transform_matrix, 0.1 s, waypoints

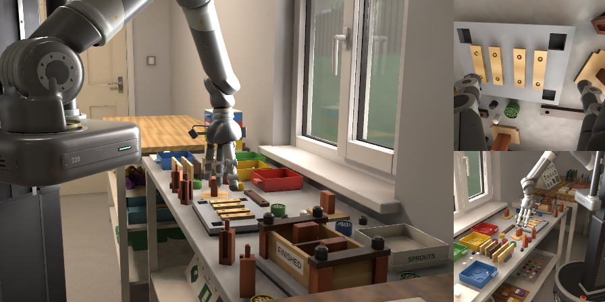R 152 531 855, 12 -13 -98, -66 73 -17, 152, tips 0 -89 177, 30 118 163, 0 89 178, -30 119 161. Base. Camera 752 -580 1176, -47 87 -18, 88 47 0
matrix: -0.742 -0.660 0.116 0.152 -0.670 0.731 -0.127 0.531 -0.001 -0.173 -0.985 0.855; gripper: 0.152; thumb: 0.000 -0.089 0.177; index: 0.030 0.118 0.163; middle: 0.000 0.089 0.178; ring: -0.030 0.119 0.161
base: 0.000 0.000 0.000

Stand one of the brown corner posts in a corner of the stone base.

matrix: -0.742 -0.660 0.117 0.152 -0.670 0.731 -0.127 0.531 -0.001 -0.173 -0.985 0.857; thumb: 0.000 -0.089 0.176; index: 0.030 0.125 0.157; middle: 0.000 0.086 0.178; ring: -0.030 0.125 0.157
base: 0.000 0.000 -0.001
